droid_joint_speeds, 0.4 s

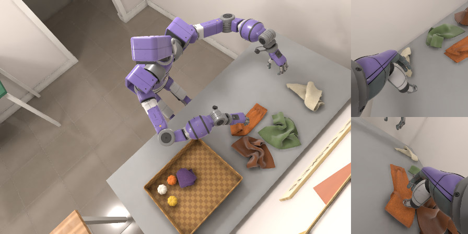R joints 91 34 -70 97 55 -49 15, 580 -5 66, 12 12 -98, 68 71 17, 35, tips 15 22 124, 21 72 125, 4 72 125, -12 73 122. L joints 93 62 -52 86 71 -66 9, 607 365 152, 0 0 -100, -99 17 0, 52, tips 14 -13 124, 21 -80 125, 4 -80 126, -13 -81 122. Torso joints 387. Base. Camera 760 -518 1311, -39 24 -89, 80 57 -19

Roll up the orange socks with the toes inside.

[-0.29, 0.36, 0.12, 0.50, -0.45, 0.06, 0.45, 0.60, 0.000, 0.000, 0.000, 0.000, 0.003, 0.000, 0.000, 0.003, 0.000, 0.000, 0.003, 0.000, 0.00, 0.00, 0.00, 0.00, 0.00, 0.00, 0.00, 0.46, 0.000, 0.000, 0.000, 0.000, 0.000, 0.000, 0.000, 0.000, 0.000, 0.000, 0.000, 0.000, 0.000, 0.000, 0.000, 0.000]
